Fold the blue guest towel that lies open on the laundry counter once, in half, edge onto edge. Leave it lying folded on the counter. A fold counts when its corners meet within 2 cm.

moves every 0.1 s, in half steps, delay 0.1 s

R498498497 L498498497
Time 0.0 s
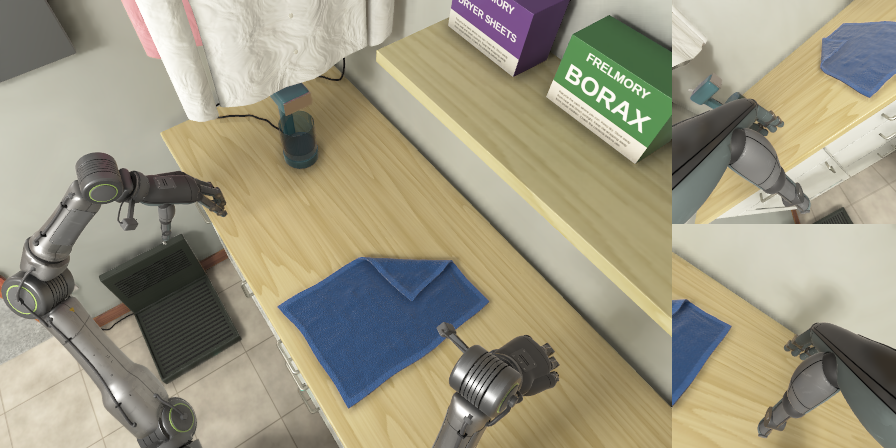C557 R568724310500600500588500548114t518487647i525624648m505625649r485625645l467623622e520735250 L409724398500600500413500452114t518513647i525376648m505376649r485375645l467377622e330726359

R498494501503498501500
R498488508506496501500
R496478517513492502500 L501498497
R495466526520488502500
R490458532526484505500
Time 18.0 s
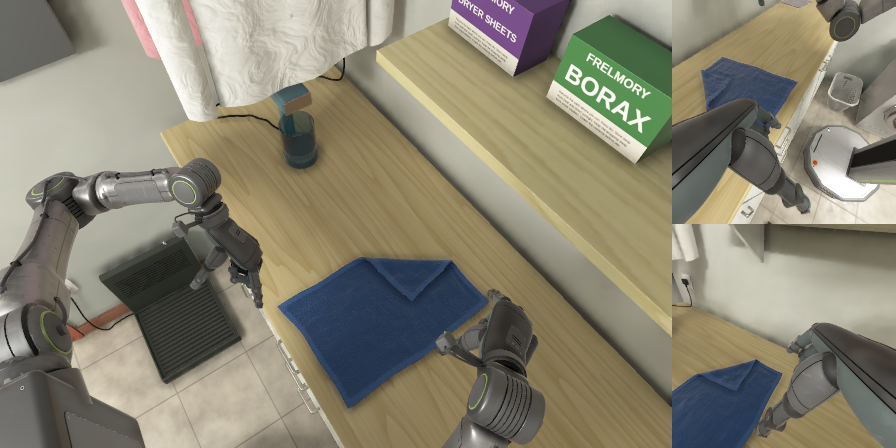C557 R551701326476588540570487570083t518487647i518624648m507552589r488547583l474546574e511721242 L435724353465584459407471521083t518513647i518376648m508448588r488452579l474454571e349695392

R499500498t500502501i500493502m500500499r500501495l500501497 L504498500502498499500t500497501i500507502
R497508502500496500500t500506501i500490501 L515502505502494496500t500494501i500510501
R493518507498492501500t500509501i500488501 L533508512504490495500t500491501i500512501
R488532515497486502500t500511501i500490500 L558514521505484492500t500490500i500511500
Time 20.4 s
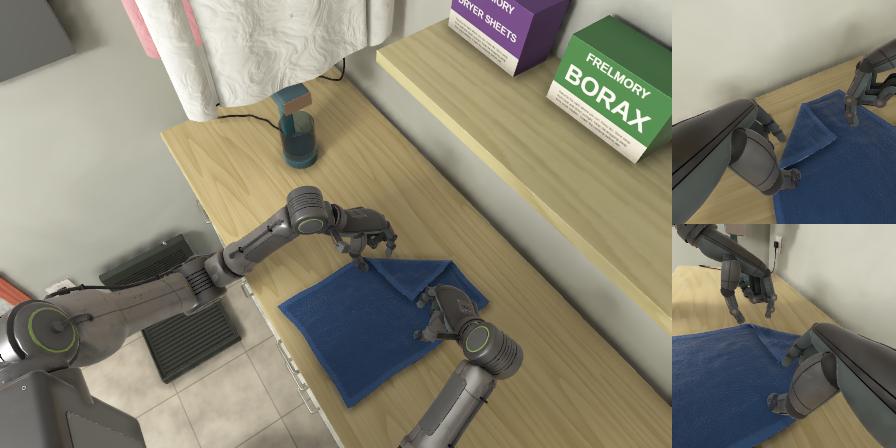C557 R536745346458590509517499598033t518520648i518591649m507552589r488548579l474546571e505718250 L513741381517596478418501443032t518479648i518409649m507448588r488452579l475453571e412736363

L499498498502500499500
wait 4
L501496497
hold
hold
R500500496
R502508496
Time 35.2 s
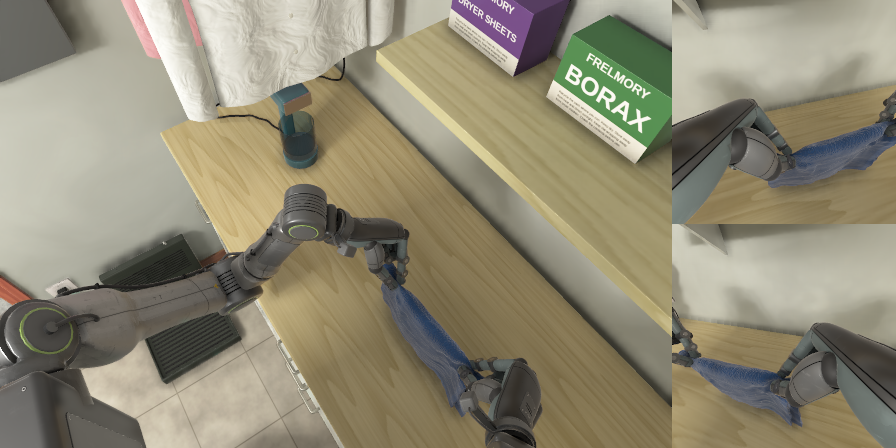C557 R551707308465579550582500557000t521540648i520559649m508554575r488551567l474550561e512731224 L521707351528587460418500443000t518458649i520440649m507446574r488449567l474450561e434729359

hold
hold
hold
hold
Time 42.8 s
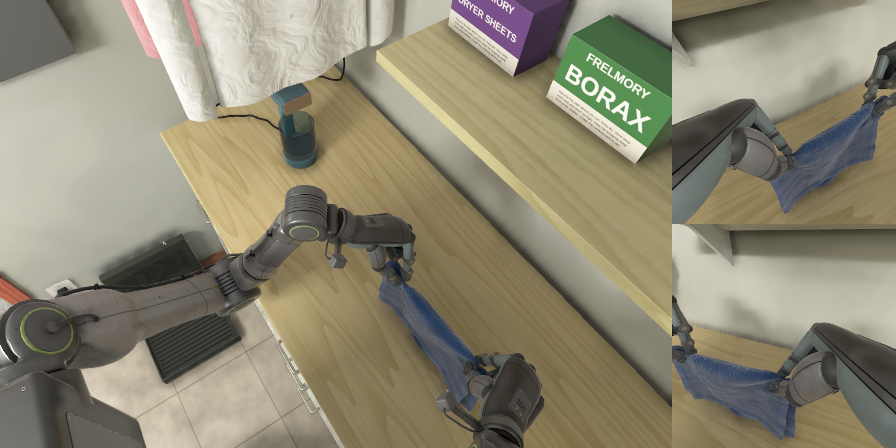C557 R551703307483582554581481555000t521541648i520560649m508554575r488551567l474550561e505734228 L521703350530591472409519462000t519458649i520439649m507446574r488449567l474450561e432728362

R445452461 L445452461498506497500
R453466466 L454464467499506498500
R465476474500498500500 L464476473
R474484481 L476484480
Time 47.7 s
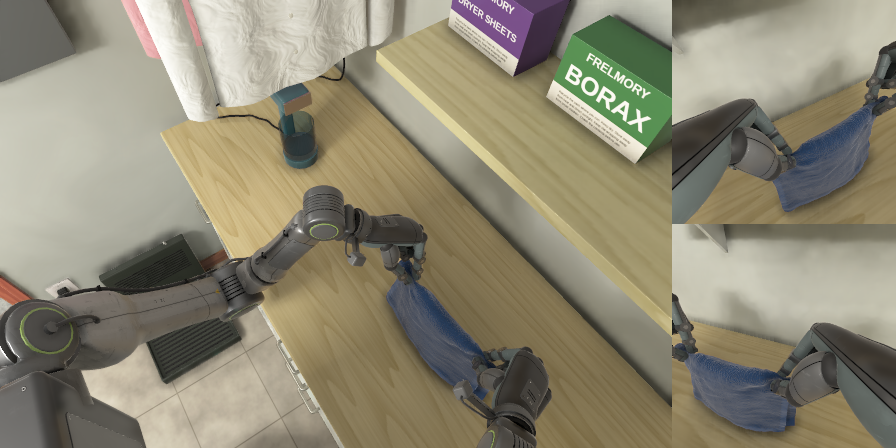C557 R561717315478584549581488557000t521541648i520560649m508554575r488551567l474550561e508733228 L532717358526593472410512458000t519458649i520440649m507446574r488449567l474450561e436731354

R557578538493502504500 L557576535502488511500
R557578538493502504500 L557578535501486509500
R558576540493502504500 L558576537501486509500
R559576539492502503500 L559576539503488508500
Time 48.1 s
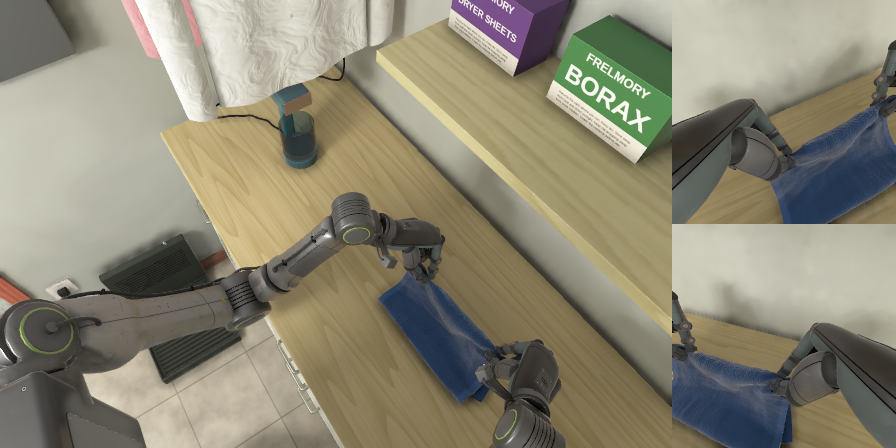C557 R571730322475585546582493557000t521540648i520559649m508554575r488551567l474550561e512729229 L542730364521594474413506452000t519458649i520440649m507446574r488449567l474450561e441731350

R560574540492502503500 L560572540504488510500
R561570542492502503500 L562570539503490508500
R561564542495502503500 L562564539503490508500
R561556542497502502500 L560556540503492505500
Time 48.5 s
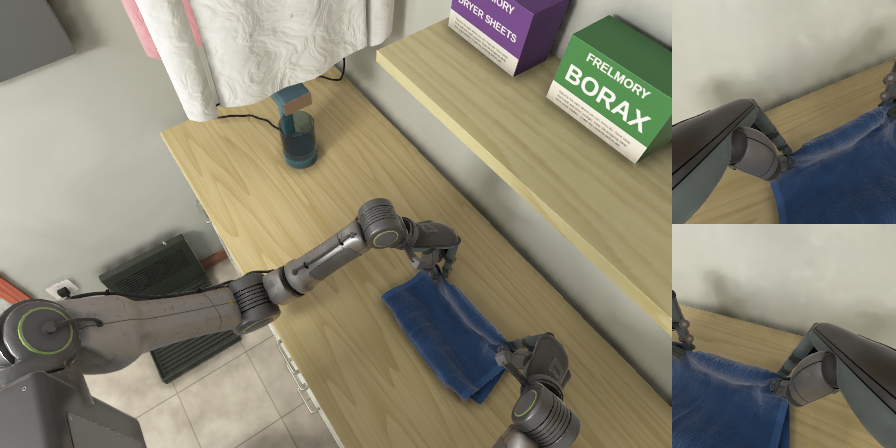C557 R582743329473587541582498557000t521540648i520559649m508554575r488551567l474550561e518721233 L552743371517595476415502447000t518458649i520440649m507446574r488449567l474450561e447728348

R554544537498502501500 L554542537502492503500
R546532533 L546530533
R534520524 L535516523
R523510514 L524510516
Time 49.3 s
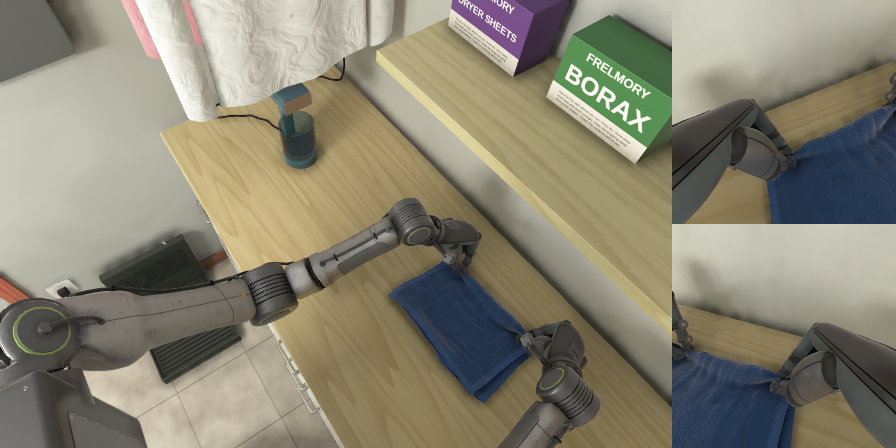C557 R594752337472587541583500556000t521540648i520559649m508554575r488551567l474550561e525708240 L564752379516596477418500443000t518458649i520440649m507446574r488449567l474450561e455720349

L499496498
hold
R499498498 L500496500
R500498500503500498500 L504496502
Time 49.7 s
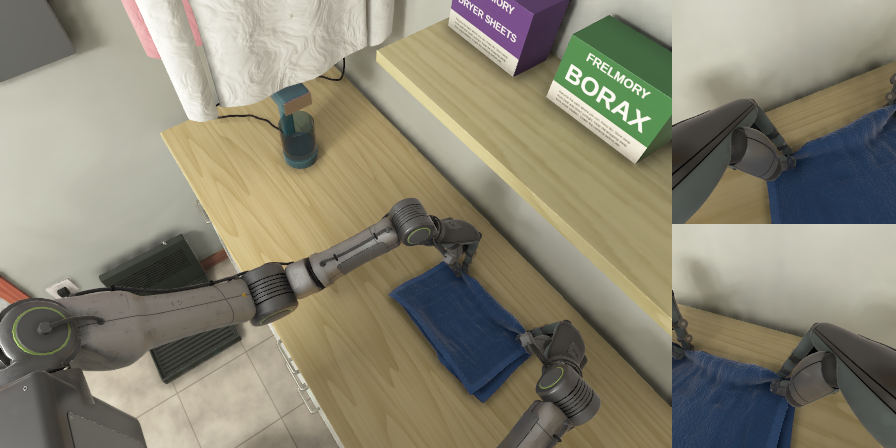C557 R594752337473587540582500557000t521540648i520559649m508554575r488551567l474550561e525707240 L564752379516596477418500443000t518458649i520440649m507446574r488449567l474450561e455720349

R504496502504500495500 L511496507
R510496505506500491500 L519496512
R514494508507500489500 L524494516501500502500
R516494511509500488500 L529494520
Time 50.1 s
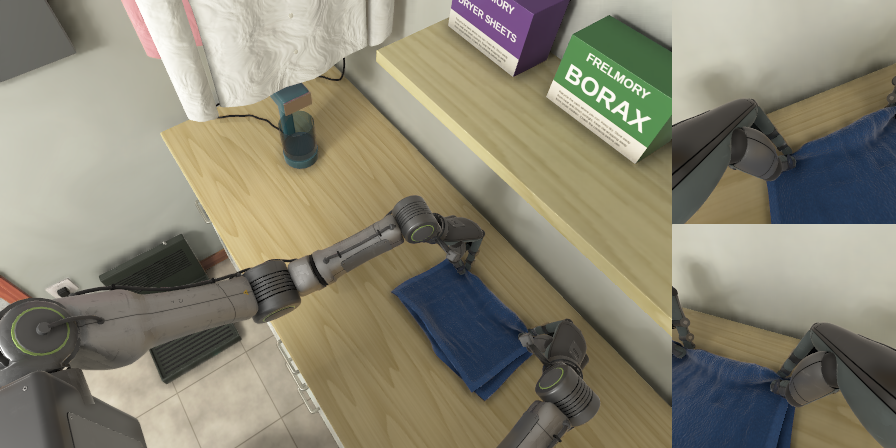C557 R596752338476587542582495557000t521540648i520559649m508554575r488551567l474550561e526707240 L567752381516596477418500443000t518458649i520440649m507446574r488449567l474450561e457717350

R517494513510500486500 L532494520
R517494513510500486500 L532494520
R516496511510500486500 L530494519
R514496508509500488500 L527494516
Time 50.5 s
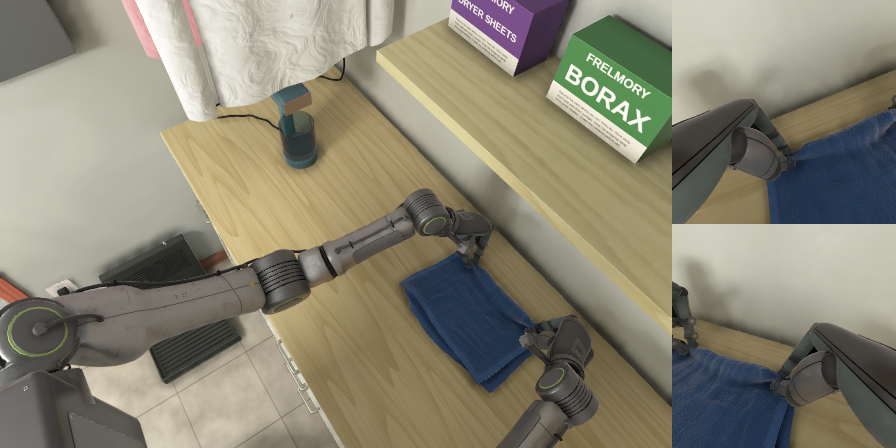C557 R600752341483586547581486556000t521541648i520560649m508554575r488551567l474550561e526705241 L573752385515596477418499443000t518458649i520440649m507446574r488449567l474450561e463709352

R510496505507502489500 L520496513
R507494503 L512496509
R501494502504500495500
L500496500
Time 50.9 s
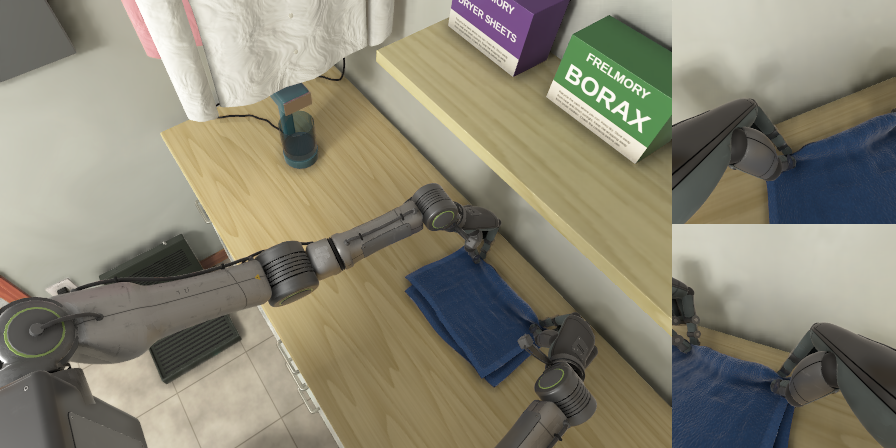C557 R602752343487586550581480555000t521541648i520560649m508554575r488551567l474550561e526704242 L576752387515596477418500443000t518458649i520440649m507446574r488449567l474450561e466703352

L499496498
hold
hold
hold
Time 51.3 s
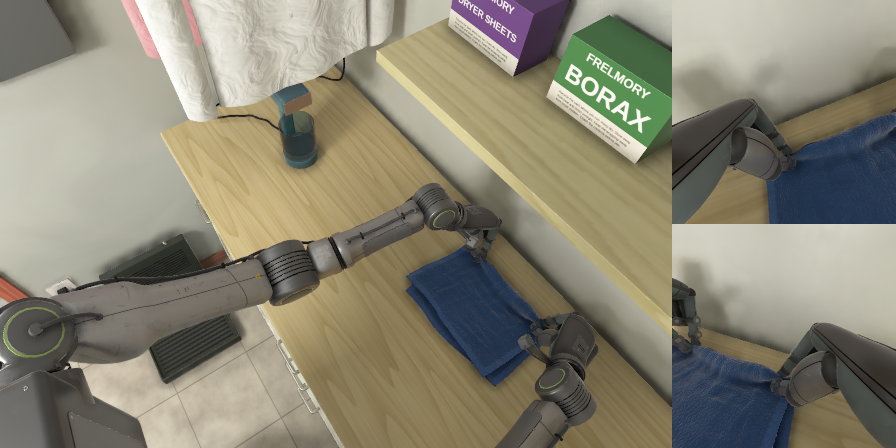C557 R602752343487585550581479555000t521541648i520560649m508554575r488551567l474550561e526704242 L577751388515596477418500443000t518458649i520440649m507446574r488449567l474450561e467703352

hold
hold
R492496495 L495496496
R491496494 L494496494
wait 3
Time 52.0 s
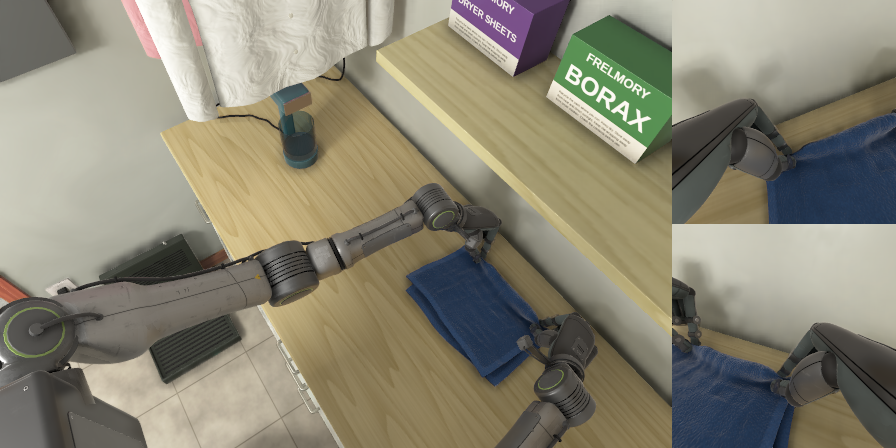C557 R602752343487585551581479555000t521541648i520560649m508554575r488551567l474550561e526705242 L576751387515596477418500443000t518458649i520440649m507446574r488449567l474450561e466704352

hold
R498492497i506471486 L499494498t503467487
R499488498t499521492i503483492m500499503r500499502l501499502 L503490501t502478491i503517492m500501503r500501502l501501502
R503482501t498501498i500506500m500498508r500498507l501499504 L504484502t500499498i500494499m500502508r500501505l501501504
R501480502t497487500i498521501m500499508l501496507 L504480502t499513499i498479500m500501508r500502510l501504507
R500474500t496484500i496524500m500500507r500498508l501498507 L503476501t499517500i498479501r500502508l501502508
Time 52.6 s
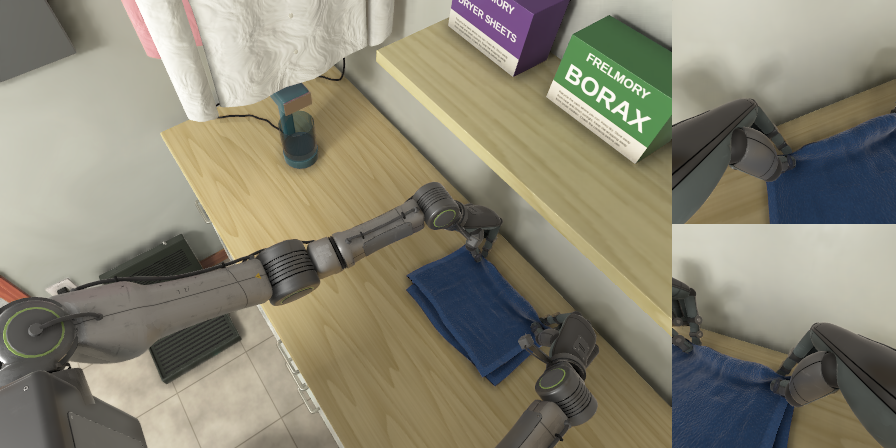C557 R603750343487585551581479555000t521541647i521564649m508552580r488549571l474549564e527703242 L577750388515596477418500443000t518458648i519436649m507448580r488450571l474451564e467702353

R498472497t498485501i497520499m500500507r500499506l500499505 L500470500t500516500i499481500m500500503r500501505l500501505
R497462495t499495500i499508499m500499504l500500502 L497464499t500506500i499492500m500500503r500500502l500500502
R496456493i500501500m500500502l500500502 L493456497i500498500r500500502l500500501
R489450490t500501500m500500501 L487450494502500499500t500499500m500500503
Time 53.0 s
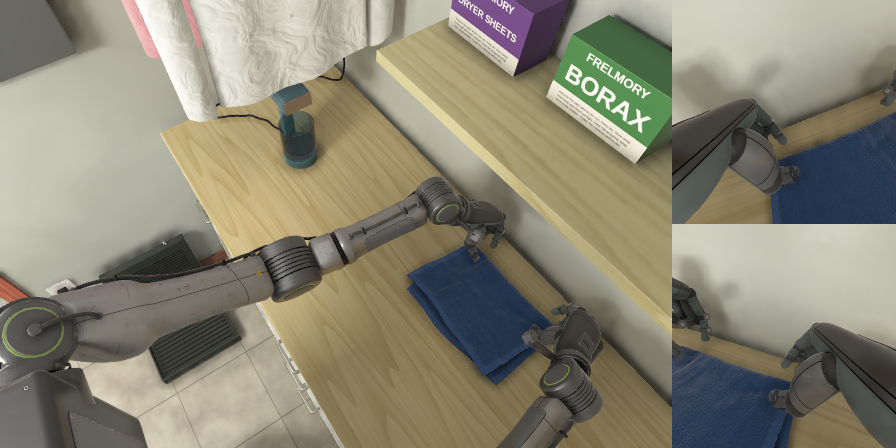C557 R603746344487585551581479555025t518526648i518586649m508552588r488548578l474547570e527703242 L578746388515596477418500443025t518474648i518414649m508448585r488452578l474454570e468700354

R480448487 L478448490502500496500i500501500
R464452480 L461452487505500492500m500500502
R451458474501500497500 L446460484507500489500
R439468467502500496500 L432470481510500486500m500500501
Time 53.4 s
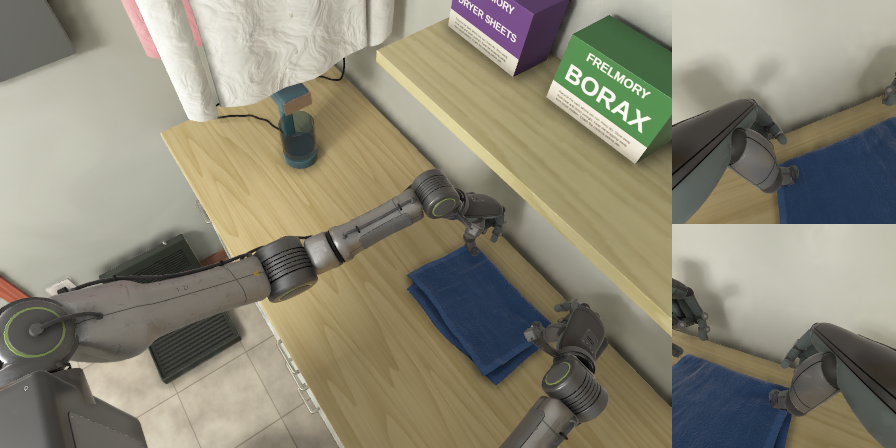C557 R600738342488585550581479555024t518526648i518585649m508551588r488548579l474547571e524710239 L574738387518596479418503443024t518474648i518415649m508448587r488452579l474453571e462708355

R429480462 L420482477513502483500
R421494457502500496500 L409496472513502480500
R417512453502498496500 L404512468513502480500
R417524453 L408526465511500484500
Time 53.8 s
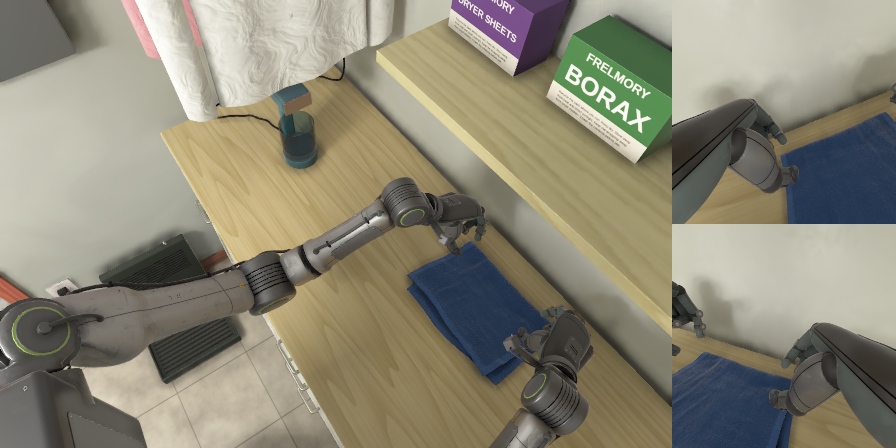C557 R589735335490585552580476554024t518526648i518585649m508551588r488548579l474547571e514724234 L561735384528595487419516444024t518474648i518415649m508448588r488452579l474453571e447725353

R429534457502498499500 L421536467509500488500
R444536467 L440538471505500492500
R462534477 L460534478
R476524484 L476524484501502497500
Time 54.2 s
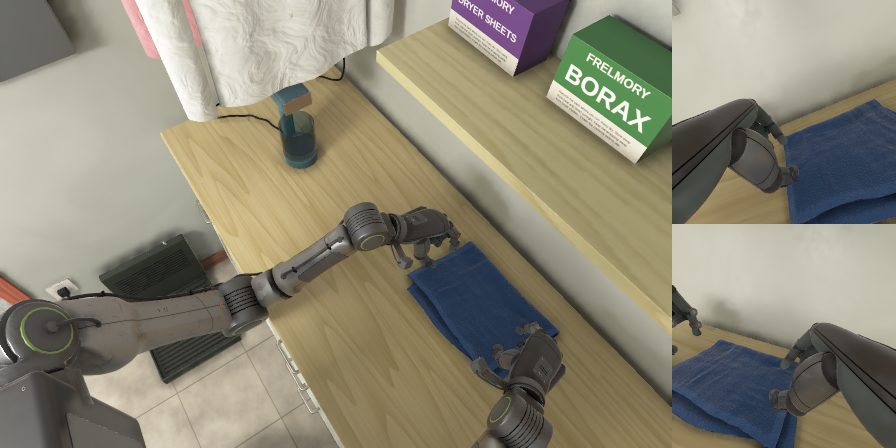C557 R577740329491585552580474555024t518526648i518585649m508551588r488548579l474547571e504734230 L548740380536593492421525445024t518474648i518415649m508448588r488452579l474453571e434737348

R488514491 L488514491
hold
hold
hold
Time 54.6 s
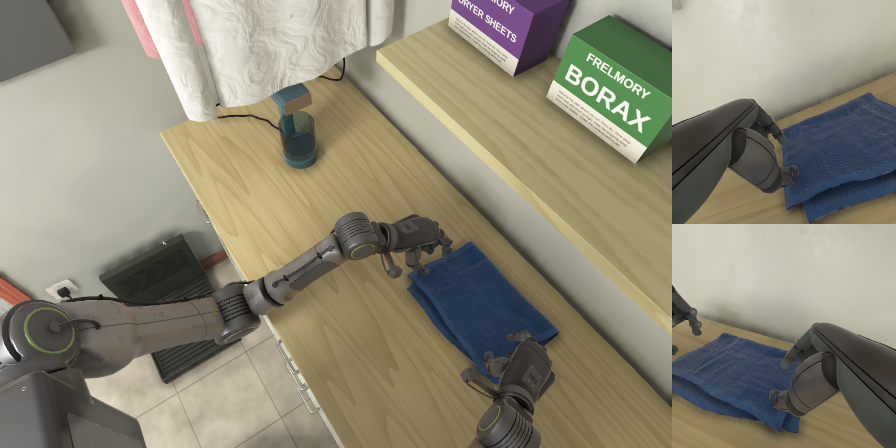C557 R575743328491585552580475555024t518526648i518585649m508551588r488548579l474547571e502736230 L546743379536593491420526446024t518474648i518415649m508448588r488452579l474453571e432738347

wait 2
R501498497
R503498498 L502498499
hold
R502498499
hold
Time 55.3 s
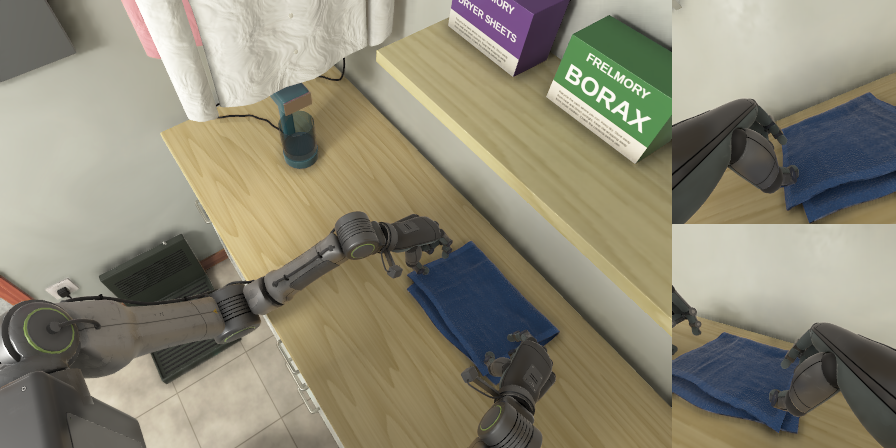C557 R576743328491585552580475555024t518526648i518585649m508551588r488548579l474547571e503735229 L547743379536593491420526446024t518474648i518415649m508448588r488452579l474453571e433738347

hold
R500504500502500499500 L502502496
R501512502503500498500 L508510495
R499524506 L515522490
R498530508 L519528488
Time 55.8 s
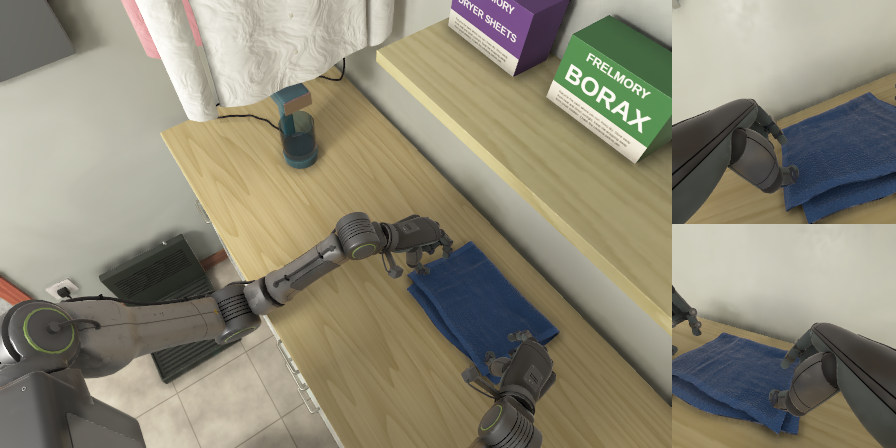C557 R576745328491584553579474555024t518526648i518585649m508551588r488548579l474547571e502736229 L548744379536593491420526446024t518474648i518415649m508448588r488452579l474453571e433738346

R496532509 L518532487
R497532507 L513530490
R499528503 L507528493
R500522500 L502522496
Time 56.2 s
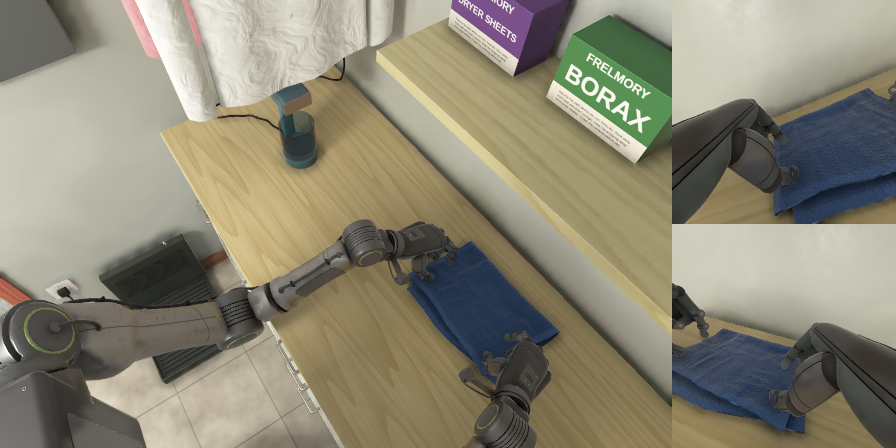C557 R576750330491584553579474555024t518526648i518585649m508551588r488548579l474547571e501736230 L551750377536593491420526446024t518474648i518415649m508448588r488452579l474453571e434739343

R499516498 L501516497
R498510497 L499510498
R498506497 L498506497
hold
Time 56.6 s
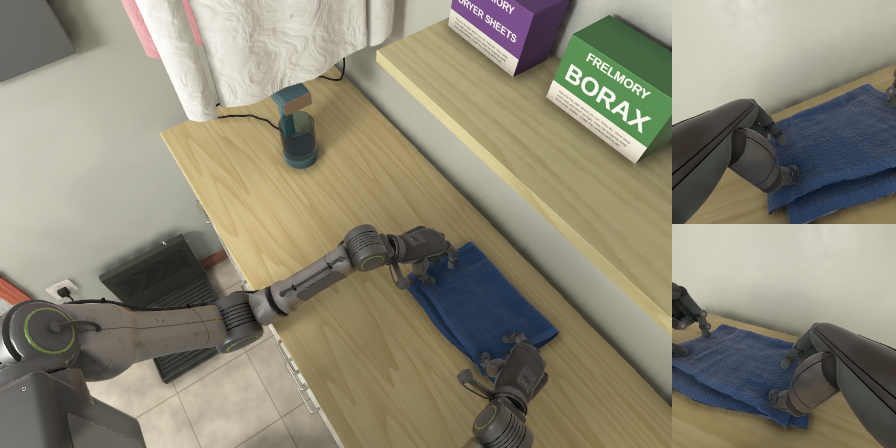C557 R576753330491584553579473555024t518527648i518585649m508551588r488548579l474547571e500737230 L551753377536593491420526446024t518474648i518415649m508448588r488452579l474453571e434740342

R499504498 Lt500500501
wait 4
R501502497 Lt500502500
R502500496t499498501 L499502494500498500500
R506500494 L497502488
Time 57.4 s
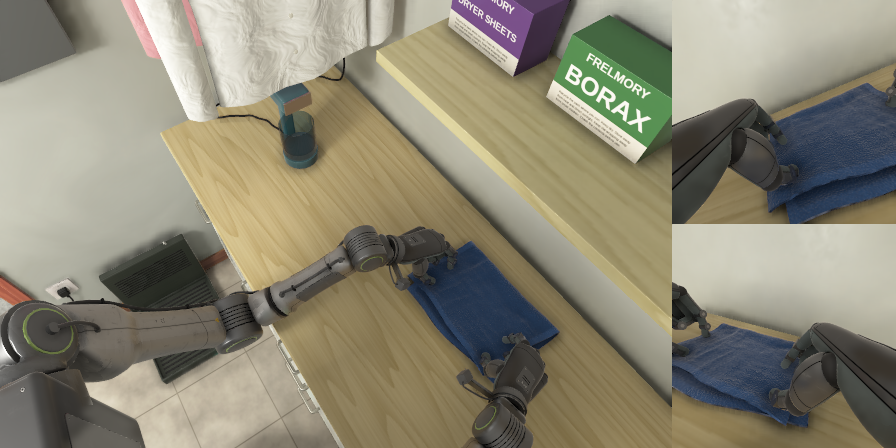C557 R576753330491584553579474555023t519528648i518585649m508551588r488548579l474547571e500737229 L551753377536593491420526446023t518472648i518415649m508448588r488452579l474453571e434740342

R510500489 L497502480
R512502485t498498500 L496500474
R516502483t497498500 L496500472t501504501
R517502482 L497500469
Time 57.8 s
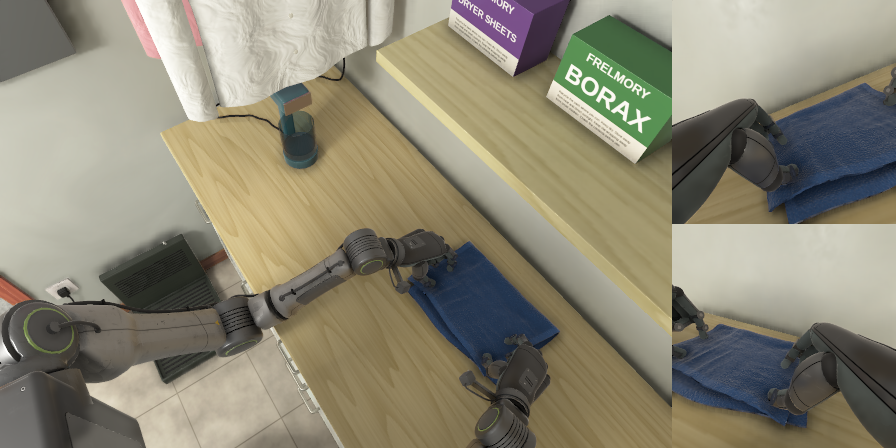C557 R577753329491584553580474555023t520527648i518585649m508551588r488548579l474547571e502737228 L550753374536593492421526445022t518472648i518415649m508448588r488452579l474453571e434741339

R517500482t496498500 L497500469
R516502483t496498499 L498502471t500504500
R512502485t496498499 L498502473
R509502488t496498500 L498502478
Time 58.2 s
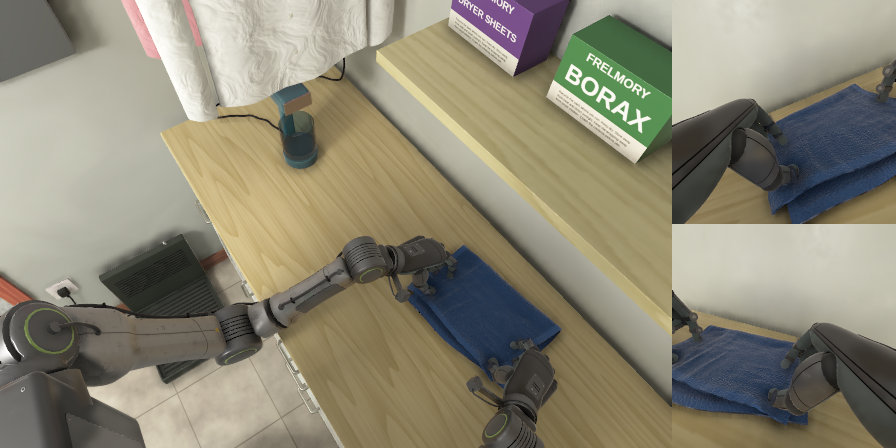C557 R580753326491584553580474555024t519527648i518585649m508551588r488548579l474547571e504736226 L550753370536593492421526445023t518473648i518415649m508448588r488452579l474453571e434743335

R506500491t496498500
Rt495498500 L499502491
hold
Lt500504501
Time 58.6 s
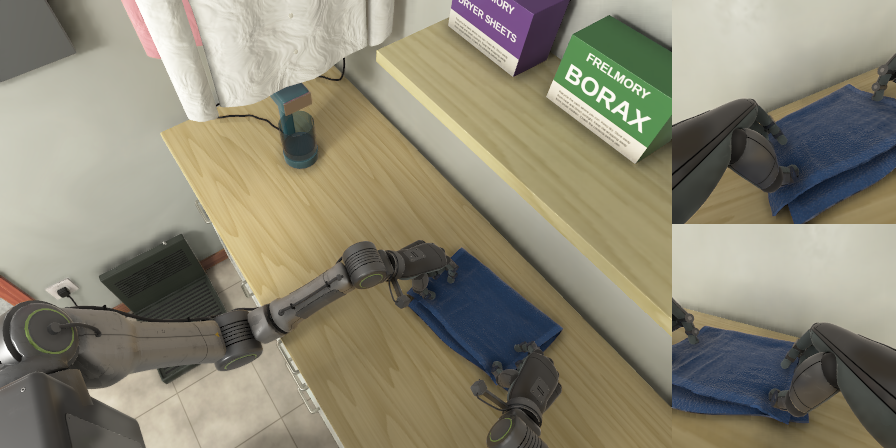C557 R581753325491584553580474555024t518527648i518585649m508551588r488548579l474547571e505736226 L550753368536593492421526445024t518473648i518415649m508448588r488452579l474453571e434743334

L498500497
hold
L498502497
Rt497498501 L498498497
L496488498
L488480496497496499500
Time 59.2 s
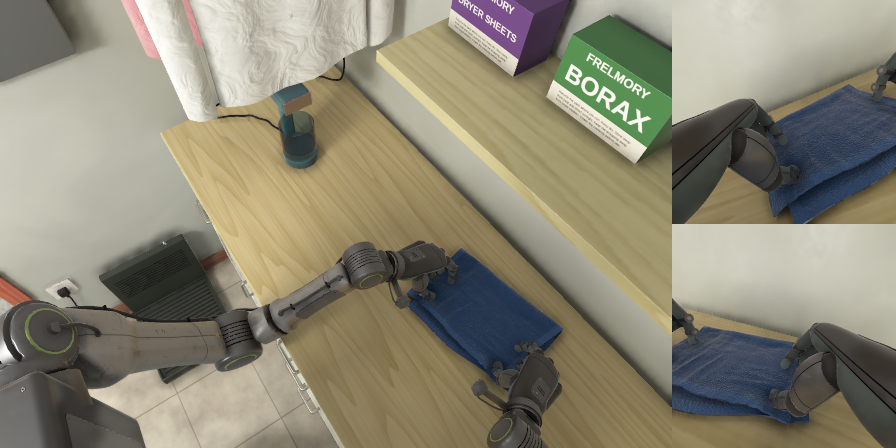C557 R581753325491584553580474554024t518527648i518585649m508551588r488548579l474547571e505736226 L550753367536593491421526445025t518474648i518415649m508448588r488452579l474453571e434743334

L475472497491486501500
L466474498484476501500t499500500
R500502496 L460480499478468502500t500498500
L460490499475464501500t500497500
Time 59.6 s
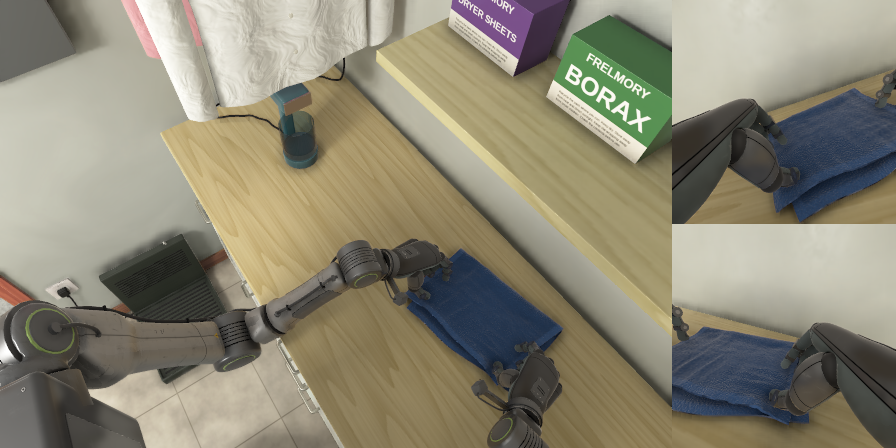C557 R581753325491584553580474555024t518527648i518585649m508551588r488548579l474547571e505736226 L545749367537592488427521435026t518476649i518415649m508448588r488452579l474453571e433744333

Rt497497500 L461498498475464501500
L461504498475464501500
R499502498 L460510497475464501500
L464514494478468502500
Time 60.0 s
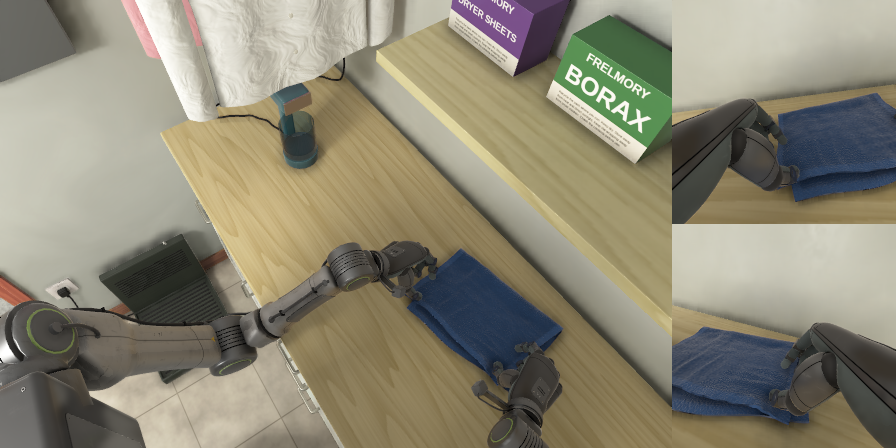C557 R581753325491584553580474555024t518527648i518585649m508551588r488548579l474547571e505736226 L538749367540590483443509418024t518474649i518415649m508448588r488452579l474453571e430746331

L470514493485476502500
L480512494489486502500
hold
hold
